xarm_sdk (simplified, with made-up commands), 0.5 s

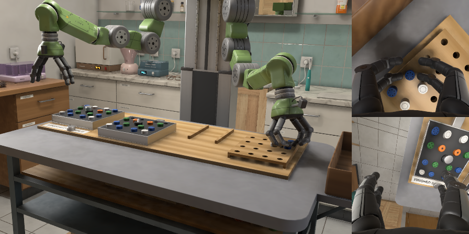R 581 -364 171, 0 0 -100, -26 97 0, 126, tips 18 -74 147, 18 74 147, -18 74 147, -18 -74 147. L 503 538 39, 26 27 -93, 72 -70 0, 28, tips 18 22 131, 18 -22 131, -18 -22 131, -18 22 131. Base. Camera 1613 719 390, -86 -45 -24, -47 88 3
right.set_servo_cartesian([581.1, -364.3, 171.2, -180.0, -0.2, -165.0])
right.set_gripper_position(850)
right.move_thumb(18.4, -73.8, 146.7)
right.move_index(18.4, 73.7, 146.7)
right.move_middle(-18.4, 73.7, 146.7)
right.move_ring(-18.4, -73.7, 146.7)
left.set_servo_cartesian([502.9, 538.1, 39.5, 179.9, -22.2, 45.9])
left.set_gripper_position(190)
left.move_thumb(18.4, 22.1, 130.9)
left.move_index(18.4, -22.0, 130.7)
left.move_middle(-18.4, -22.4, 130.6)
left.move_ring(-18.4, 22.2, 130.8)
base.move(0.0, 0.0, 0.0)

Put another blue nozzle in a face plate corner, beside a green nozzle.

right.set_servo_cartesian([581.1, -364.2, 171.2, -180.0, -0.1, -165.0])
left.set_servo_cartesian([502.4, 538.4, 34.6, 179.9, -22.2, 45.9])
left.set_gripper_position(107)
left.move_thumb(18.4, 16.0, 130.9)
left.move_index(18.4, -14.8, 130.7)
left.move_middle(-18.4, -15.1, 130.5)
left.move_ring(-18.4, 15.0, 130.6)
base.move(0.0, 0.1, 0.0)
